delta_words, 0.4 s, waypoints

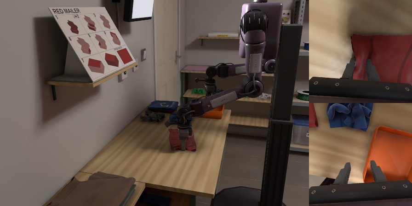R 340 600 1801, -8 100 2, 1 -2 100, 48. L 138 719 1388, 0 100 5, 3 -5 100, 26. Base. Camera 1512, -1 32 95, 100 2 0

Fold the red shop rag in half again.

R away 1 L down 1 away 7 tipaway 2 close 13 B500500500
